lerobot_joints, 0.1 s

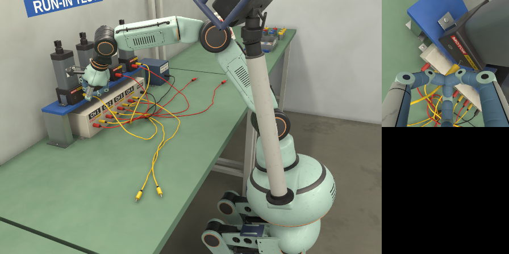R joints -29 15 70 -28 60 106, 612 210 163, 50 -8 -86, 28 -93 25, 0, tips 0 -8 133, 7 3 129, -5 7 134. Torso joints 30. Base. Camera -189 1077 631, 36 -80 -48, -92 -40 -3
{"j1.pos": -29.2, "j2.pos": 14.6, "j3.pos": 70.0, "j4.pos": -28.1, "j5.pos": 60.3, "j6.pos": 105.6, "grip.pos": 0, "thumb_x.pos": 0.0, "thumb_y.pos": -7.8, "thumb_z.pos": 132.8, "index_x.pos": 7.1, "index_y.pos": 2.5, "index_z.pos": 129.1, "middle_x.pos": -4.7, "middle_y.pos": 7.4, "middle_z.pos": 134.1, "t1.pos": 29.6, "forward.pos": 0.0, "left.pos": 0.0, "turn_left.pos": 0.0}

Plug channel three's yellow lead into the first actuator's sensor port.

{"j1.pos": -29.3, "j2.pos": 14.5, "j3.pos": 70.4, "j4.pos": -29.0, "j5.pos": 59.7, "j6.pos": 106.5, "grip.pos": 0, "thumb_x.pos": 0.0, "thumb_y.pos": 2.2, "thumb_z.pos": 125.5, "index_x.pos": -1.1, "index_y.pos": -0.4, "index_z.pos": 123.7, "middle_x.pos": 7.3, "middle_y.pos": -4.6, "middle_z.pos": 121.7, "t1.pos": 29.6, "forward.pos": 0.2, "left.pos": 0.0, "turn_left.pos": 0.0}
